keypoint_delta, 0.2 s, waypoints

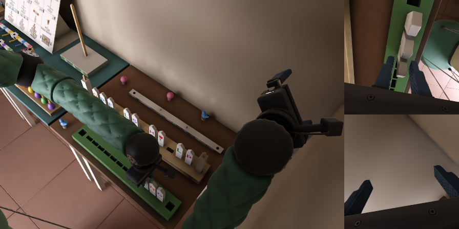R 286 420 345, 60 32 73, 46 61 -65, 110. L -45 823 317, 0 100 -1, -63 0 -78, 28. Camera 919, 4 82 58, 100 -5 0

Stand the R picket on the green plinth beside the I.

R500500500500500500500500500 L499474501501500500501500500
